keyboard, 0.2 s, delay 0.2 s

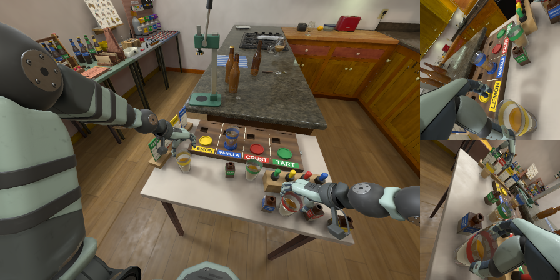R 270 496 208, 0 100 0, -60 0 80, 53, tips 13 7 105, 20 73 106, 5 73 105, -9 34 49. L -101 452 395, 0 100 0, -80 0 -60, 73, tips 13 3 104, 20 -82 105, 6 -82 105, -8 -34 55. Base. Camera 578, 0 71 70, 100 0 0

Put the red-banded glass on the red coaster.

R> x15 ring 0 1 -1
